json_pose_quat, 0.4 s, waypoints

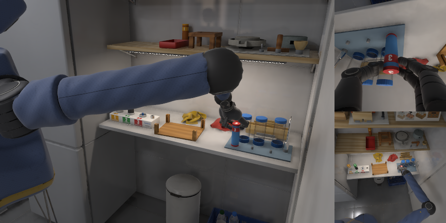R 1031 -300 121, 66 14 -74, -21 98 0, 30, tips 0 -26 175, 15 28 177, -15 25 177. Base. Camera -46 -1044 652, 60 72 -34, 77 -64 0
{"arm": {"position": [1.031, -0.300, 0.121], "rotation": [0.358, -0.097, 0.928, 0.036], "gripper": 0.030, "thumb": [0.000, -0.026, 0.175], "index": [0.015, 0.028, 0.177], "middle": [-0.015, 0.025, 0.177]}, "base": [0.000, 0.000, 0.000]}

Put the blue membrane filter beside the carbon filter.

{"arm": {"position": [1.031, -0.300, 0.138], "rotation": [0.358, -0.098, 0.928, 0.035], "gripper": 0.016, "thumb": [0.000, -0.001, 0.165], "index": [0.015, 0.005, 0.169], "middle": [-0.015, 0.006, 0.171]}}
